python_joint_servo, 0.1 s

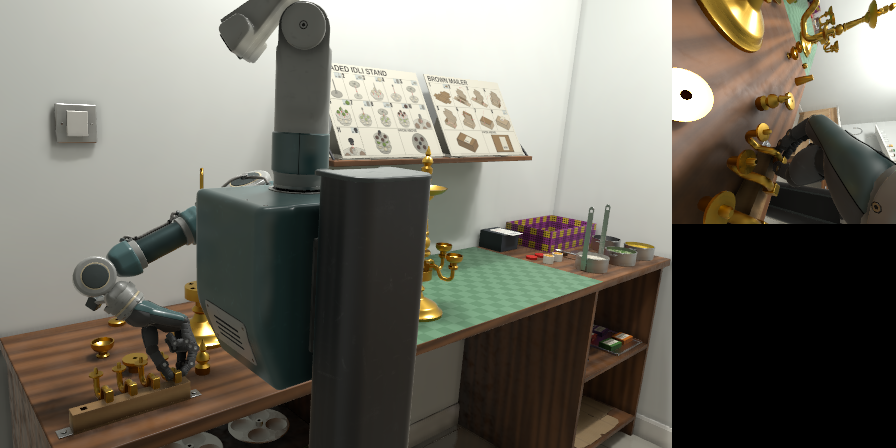R joints 90 -1 -113 86 113 -110 165, 358 42 54, -50 -4 -87, 2 -100 3, 7, tips 15 34 125, 24 55 126, 6 58 125, -10 40 65, -21 39 59. Torso joints 679. Base. Camera -524 414 534, 75 -63 -21, -63 -77 5
arm.servo_j([1.571, -0.023, -1.969, 1.498, 1.977, -1.920, 2.883])
arm.gripper.move(0.007)
arm.move_thumb(0.015, 0.034, 0.125)
arm.move_index(0.024, 0.055, 0.126)
arm.move_middle(0.006, 0.058, 0.125)
arm.move_ring(-0.010, 0.040, 0.065)
arm.move_little(-0.021, 0.039, 0.059)
torso.move(0.679)
base.move(0.000, 0.000, 0.000)

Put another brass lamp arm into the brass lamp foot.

arm.servo_j([1.574, -0.021, -1.968, 1.502, 1.979, -1.922, 2.884])
arm.gripper.move(0.000)
arm.move_thumb(0.017, 0.051, 0.119)
arm.move_index(0.022, 0.048, 0.123)
arm.move_middle(0.006, 0.051, 0.123)
arm.move_ring(-0.010, 0.040, 0.062)
arm.move_little(-0.020, 0.039, 0.056)
